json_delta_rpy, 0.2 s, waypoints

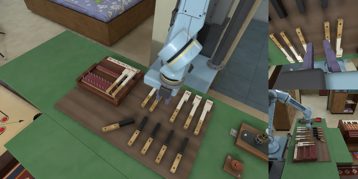R 460 115 88, 1 0 -100, 5 -100 0, 20. Camera 787 209 520, -54 -36 -76, -57 82 1

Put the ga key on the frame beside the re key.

{"arm": {"position": {"x": -9.6, "y": 52.6, "z": -6.5}, "rotation": {"roll": 0.2, "pitch": 0.1, "yaw": 0.1}}}
